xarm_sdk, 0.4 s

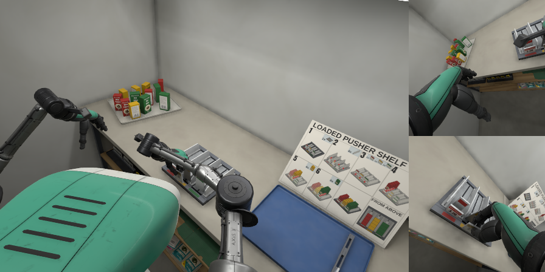R 561 82 85, -1 -13 -99, 89 -46 5, 1, tips 15 38 124, 24 53 125, 7 54 125, -10 42 56, -22 42 51. L 481 377 228, 0 0 -100, -100 0 0, 96, tips 15 12 123, 21 -106 124, 4 -106 125, -13 -107 122, -28 -104 102. Base. Camera -56 -194 772, 77 22 -60, 32 -95 6
right.set_servo_cartesian([560.9, 82.1, 84.7, 177.4, 6.8, 62.6])
right.set_gripper_position(5)
right.move_thumb(15.1, 37.9, 124.0)
right.move_index(23.6, 53.3, 125.3)
right.move_middle(6.5, 53.8, 125.1)
right.move_ring(-9.9, 42.5, 56.2)
right.move_little(-22.0, 42.1, 50.7)
left.set_servo_cartesian([481.1, 377.1, 227.5, 180.0, 0.0, -90.0])
left.set_gripper_position(850)
left.move_thumb(15.1, 12.0, 123.1)
left.move_index(21.1, -105.7, 124.2)
left.move_middle(4.0, -106.2, 125.3)
left.move_ring(-12.5, -106.9, 121.5)
left.move_little(-28.1, -104.4, 102.2)
base.move(0.0, 0.0, 0.0)

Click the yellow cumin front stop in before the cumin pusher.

right.set_servo_cartesian([580.7, 72.6, 81.1, 177.8, 7.4, 62.6])
right.set_gripper_position(0)
right.move_thumb(16.5, 48.7, 120.7)
right.move_index(22.8, 47.2, 122.7)
right.move_middle(5.6, 48.5, 122.5)
right.move_ring(-10.0, 41.8, 56.4)
right.move_little(-21.4, 41.3, 51.3)
left.set_servo_cartesian([481.1, 377.2, 227.7, 180.0, 0.0, -90.0])
base.move(0.0, -0.1, 0.0)
